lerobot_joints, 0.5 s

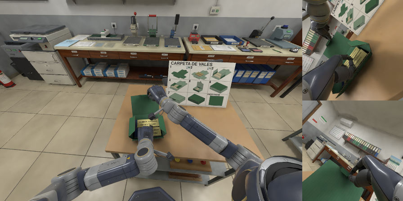R joints 50 44 -84 104 -6 -32 50, 597 -71 152, 68 26 -69, 64 25 73, 0, tips 15 42 124, 16 54 125, 7 45 63, -10 43 56, -22 42 51. L joints 17 32 -93 108 -22 -92 57, 409 -26 8, 33 17 -93, -92 29 -27, 0, tips 33 -78 94, 29 -110 121, 5 -40 64, -10 -38 59, -22 -38 54. Torso joints 500. Base. Camera 113 -12 585, 70 -10 -70, -14 -99 0
{"right_j1.pos": 50.2, "right_j2.pos": 44.3, "right_j3.pos": -84.2, "right_j4.pos": 104.4, "right_j5.pos": -5.9, "right_j6.pos": -32.0, "right_j7.pos": 49.9, "right_grip.pos": 0, "right_thumb_x.pos": 15.2, "right_thumb_y.pos": 41.8, "right_thumb_z.pos": 123.6, "right_index_x.pos": 16.5, "right_index_y.pos": 54.2, "right_index_z.pos": 125.4, "right_middle_x.pos": 6.5, "right_middle_y.pos": 44.5, "right_middle_z.pos": 63.1, "right_ring_x.pos": -10.4, "right_ring_y.pos": 42.5, "right_ring_z.pos": 56.0, "right_little_x.pos": -21.9, "right_little_y.pos": 42.0, "right_little_z.pos": 51.0, "left_j1.pos": 16.7, "left_j2.pos": 31.5, "left_j3.pos": -92.9, "left_j4.pos": 108.0, "left_j5.pos": -21.7, "left_j6.pos": -91.7, "left_j7.pos": 56.7, "left_grip.pos": 0, "left_thumb_x.pos": 33.2, "left_thumb_y.pos": -78.5, "left_thumb_z.pos": 94.1, "left_index_x.pos": 28.8, "left_index_y.pos": -109.8, "left_index_z.pos": 121.3, "left_middle_x.pos": 5.2, "left_middle_y.pos": -40.2, "left_middle_z.pos": 63.7, "left_ring_x.pos": -10.0, "left_ring_y.pos": -37.9, "left_ring_z.pos": 58.9, "left_little_x.pos": -22.1, "left_little_y.pos": -37.8, "left_little_z.pos": 54.4, "t1.pos": 500.5, "forward.pos": 0.0, "left.pos": 0.0, "turn_left.pos": 0.0}

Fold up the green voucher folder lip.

{"right_j1.pos": 52.4, "right_j2.pos": 46.5, "right_j3.pos": -84.8, "right_j4.pos": 103.7, "right_j5.pos": -2.9, "right_j6.pos": -30.1, "right_j7.pos": 49.3, "right_grip.pos": 8, "right_thumb_x.pos": 15.4, "right_thumb_y.pos": 28.2, "right_thumb_z.pos": 124.6, "right_index_x.pos": 15.3, "right_index_y.pos": 66.3, "right_index_z.pos": 125.6, "right_middle_x.pos": 6.6, "right_middle_y.pos": 42.5, "right_middle_z.pos": 66.1, "right_ring_x.pos": -10.4, "right_ring_y.pos": 40.5, "right_ring_z.pos": 59.0, "right_little_x.pos": -21.9, "right_little_y.pos": 42.0, "right_little_z.pos": 53.0, "left_j1.pos": 16.2, "left_j2.pos": 31.6, "left_j3.pos": -92.2, "left_j4.pos": 107.4, "left_j5.pos": -20.6, "left_j6.pos": -92.0, "left_j7.pos": 56.2, "left_grip.pos": 0, "left_thumb_x.pos": 33.2, "left_thumb_y.pos": -78.4, "left_thumb_z.pos": 94.1, "left_index_x.pos": 29.2, "left_index_y.pos": -104.6, "left_index_z.pos": 122.7, "left_middle_x.pos": 5.2, "left_middle_y.pos": -40.2, "left_middle_z.pos": 63.6, "left_ring_x.pos": -10.0, "left_ring_y.pos": -37.9, "left_ring_z.pos": 58.7, "left_little_x.pos": -21.9, "left_little_y.pos": -37.8, "left_little_z.pos": 54.3, "t1.pos": 500.2, "forward.pos": 0.0, "left.pos": 0.0, "turn_left.pos": 0.0}
